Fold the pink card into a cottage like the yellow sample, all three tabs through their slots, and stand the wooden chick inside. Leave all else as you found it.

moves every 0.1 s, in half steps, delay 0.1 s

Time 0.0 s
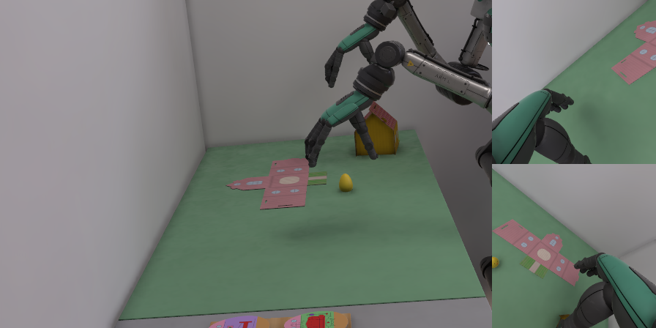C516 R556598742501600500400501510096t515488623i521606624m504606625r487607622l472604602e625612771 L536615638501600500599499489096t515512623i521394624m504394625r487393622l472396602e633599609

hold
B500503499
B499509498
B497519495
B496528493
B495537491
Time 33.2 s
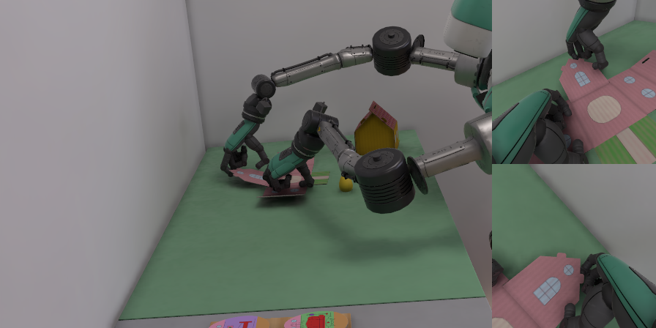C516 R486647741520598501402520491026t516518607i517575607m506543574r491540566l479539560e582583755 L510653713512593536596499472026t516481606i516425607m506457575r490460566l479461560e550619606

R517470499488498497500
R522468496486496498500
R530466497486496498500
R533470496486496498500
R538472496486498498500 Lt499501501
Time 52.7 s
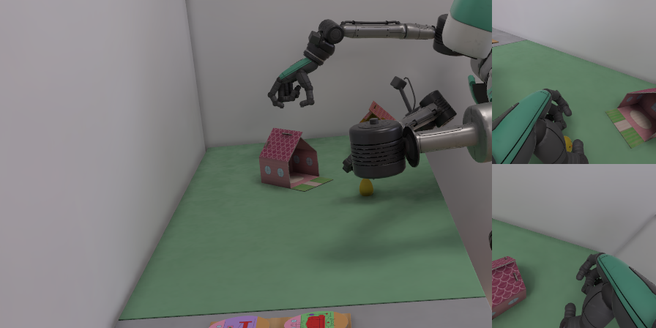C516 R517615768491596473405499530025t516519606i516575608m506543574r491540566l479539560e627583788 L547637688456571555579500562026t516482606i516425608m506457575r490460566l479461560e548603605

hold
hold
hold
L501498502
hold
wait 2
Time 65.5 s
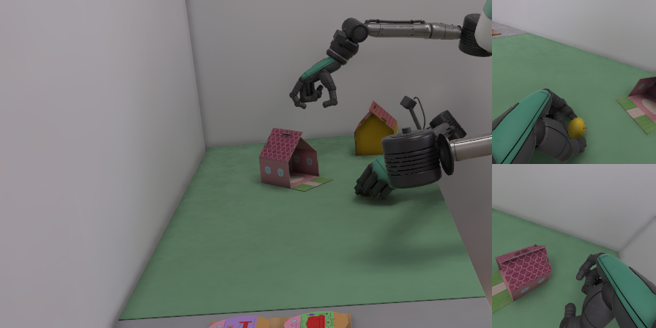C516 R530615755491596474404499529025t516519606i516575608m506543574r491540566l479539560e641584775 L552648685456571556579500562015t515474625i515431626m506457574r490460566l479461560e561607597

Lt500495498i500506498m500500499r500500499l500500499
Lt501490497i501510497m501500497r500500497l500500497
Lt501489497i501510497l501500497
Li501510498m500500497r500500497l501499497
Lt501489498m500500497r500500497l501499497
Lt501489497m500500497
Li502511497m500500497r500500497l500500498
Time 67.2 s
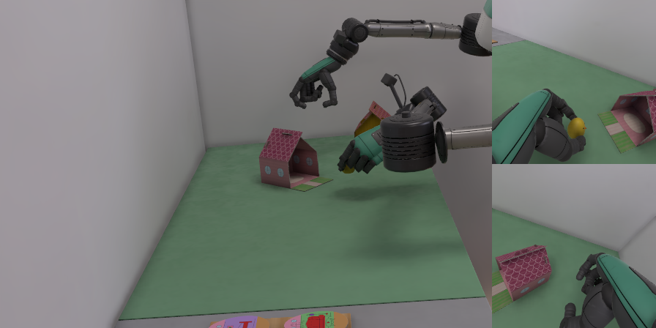C516 R530615755491596474404499529025t516519606i516575608m506543574r491540566l479539560e641583775 L541636697455571554576500565013t515472624i516433625m507455563r490458556l478458551e562601608

L448510559500496500500e509504553
L459522545e511510541
L472538531500498500500e508518532
L483534517501498502500
L494518507
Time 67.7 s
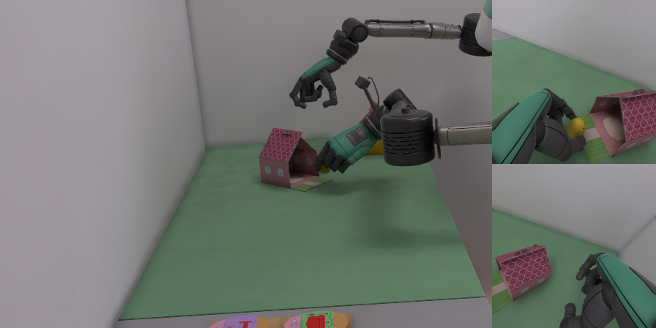C516 R530615755491596474404499529025t516519606i516575608m506543574r491540566l479539560e641583775 L531640709453571552575500567013t515472624i516433625m507455563r490458556l478458551e564603617

hold
L502500499
hold
hold
hold
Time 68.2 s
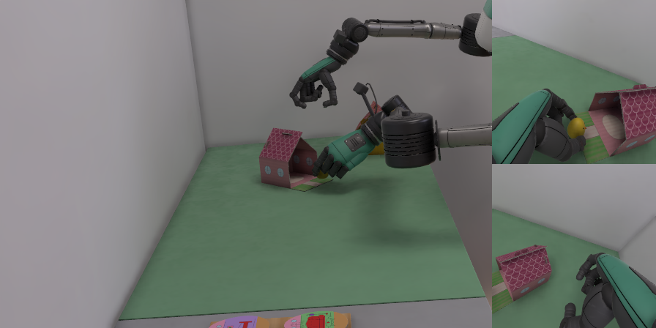C516 R530615755491596474404499529025t516519606i516575608m506543574r491540566l479539560e641583775 L530643710452571552574500567013t515472624i516433625m507455563r490458556l478458551e564604618

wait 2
L489508510
L477516522
L471518529e510520526
L474512530e512528525
L476508529e512532525
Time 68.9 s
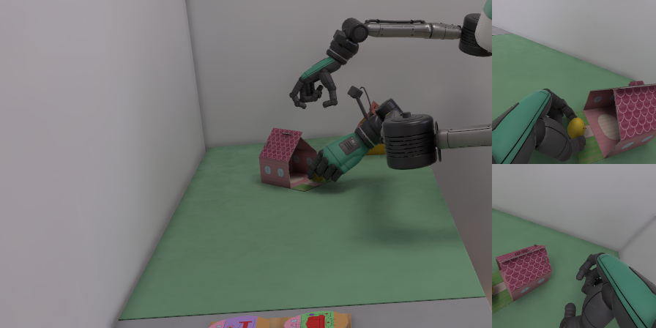C516 R530615755491596474404499529025t516519606i516575608m506543574r491540566l479539560e641583775 L526645713452571552574500567013t515472624i516433625m507455563r490458556l478458551e566606621

L475504527e514530525
L474502525
L477500526
L478500524
L481500525
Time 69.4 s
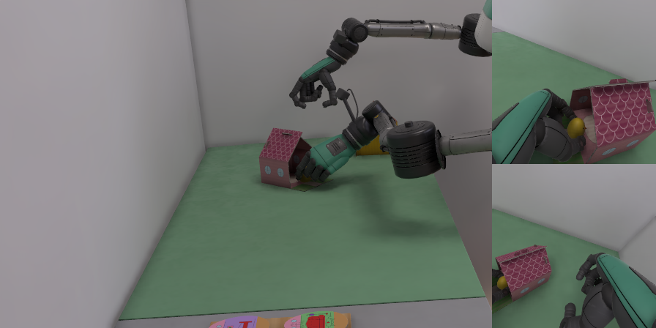C516 R530615755491596474404499529025t516519606i516575608m506543574r491540566l479539560e641584775 L519647721453571552574500567013t515472624i516433625m507455563r490458556l478458551e570612629

L482500519
L487500515
L493502508
L497504504
L500504500
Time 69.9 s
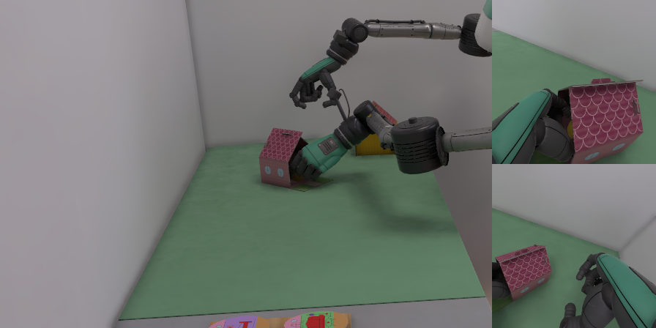C516 R530615755491596474404499529025t516519606i516575608m506543574r491540566l479539560e641584775 L516647725453571552574500567013t515472624i516433625m507455563r490458556l478458551e572612633

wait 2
Lt501492498i501508498
Lt500497499i500503499
Lt500501500i500499500
Lt500501500i500499500
Lt500502500i500498500
Lt500502500i500498500
Lt500504500i500496500
Li500498500
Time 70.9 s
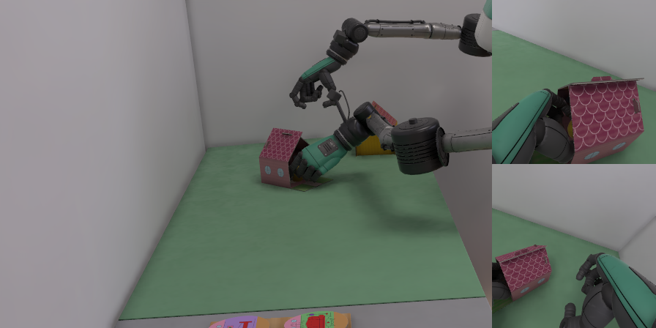C516 R530615755491596474404499529025t516519606i516575608m506543574r491540566l479539560e641584775 L516648725453571552574500567019t516476624i516429625m507455563r490458556l478458551e572612633

Lt500503500i500499500m500500502r500501501l500501501
hold
L501498497r500500501
L508498489
L519496480m500501501r500500502l501500501
L529494471m500501505r500502503
L532490465m500500506r500501506l501501505
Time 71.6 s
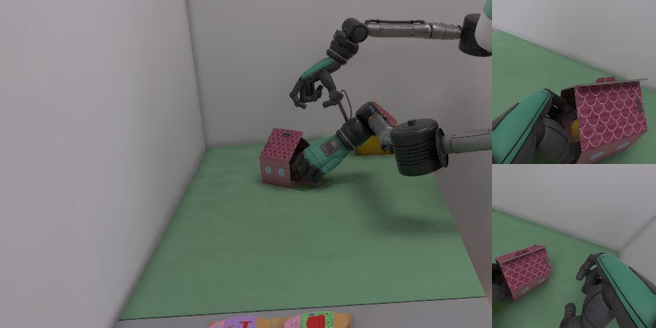C516 R530615755491596474404499529025t516519606i516575608m506543574r491540566l479539560e641584775 L518647722452571552574500567022t515479624i516428625m507456566r490459558l478459553e570612629

L534484460i499499500m500500506e480494457
L538476458m500500504r500500504e481488456
L536462459l500500502e483482459
L534446464m500500502r500500502l500500502
L532434465
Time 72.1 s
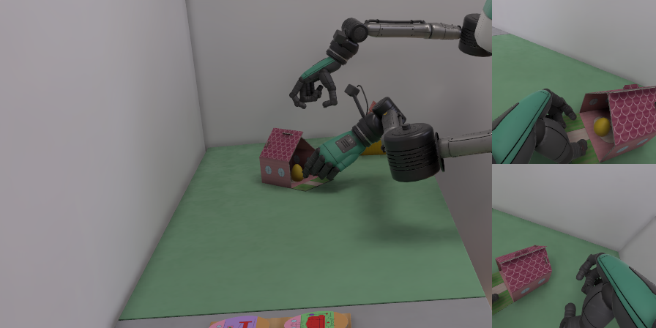C516 R530615755491596474404499529025t516519606i516575608m506543574r491540566l479539560e641584775 L527641712452570553574500567022t515479624i515427625m507456573r490460565l479460558e565610619

L528432469
L518454481l500501501
L507480492
hold
hold
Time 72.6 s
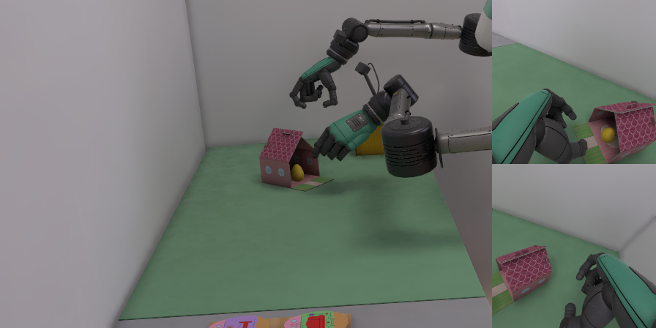C516 R530615755491596474404499529025t516519606i516575608m506543574r491540566l479539560e641584775 L532631707453571552574500567022t515479624i515427625m507457574r490460566l479461560e564607616

hold
hold
hold
hold
hold
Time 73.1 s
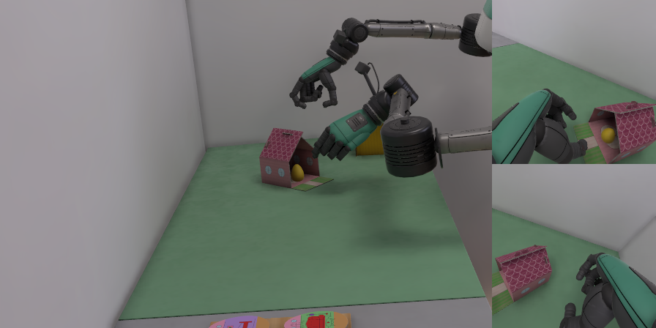C516 R530615755491596474404499529025t516519606i516575608m506543574r491540566l479539560e641584775 L531630707452571552574500567022t515479624i515427625m507457574r490460566l479461560e564607616

hold
hold
hold
hold
hold
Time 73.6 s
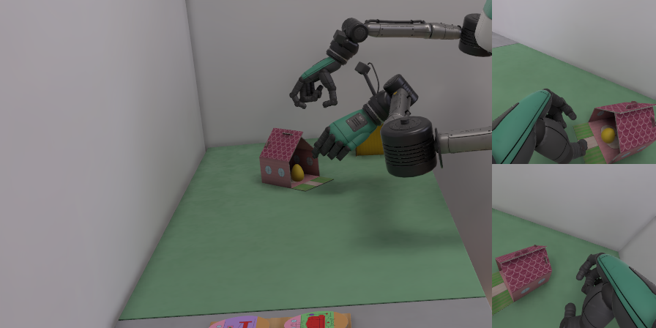C516 R530615755491596474404499529025t516519606i516575608m506543574r491540566l479539560e641584775 L531630707453571552574500567022t515479624i515427625m507457574r490460566l479461560e564607616

done
